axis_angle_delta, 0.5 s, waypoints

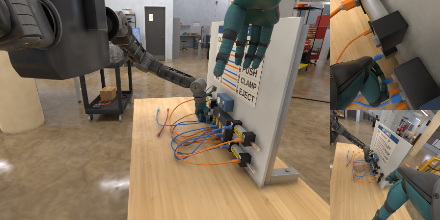R 509 -244 512, -17 7 -98, 39 92 0, 96, tips 15 -12 123, 21 106 124, 4 106 125, -13 107 122. L 476 406 72, 42 -52 -74, 26 -72 65, 1, tips 15 -36 106, 18 -59 109, 7 -44 63, -10 -42 56. Base. Camera 478 -629 575, -22 90 -38, 97 23 0

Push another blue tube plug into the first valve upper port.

right position: 0.2 0.1 0.1; rotation: 0.36 -0.93 0.01 0.2; thumb: 0.0 0.0 0.0
left position: 2.0 0.8 0.7; rotation: 0.23 -0.97 0.00 1.5; gripper: 0.0; thumb: 0.4 -2.0 -1.3; index: 0.5 2.1 -1.6; middle: 0.0 -0.1 0.0; ring: 0.0 -0.1 0.0
base: 0.0 0.0 0.0
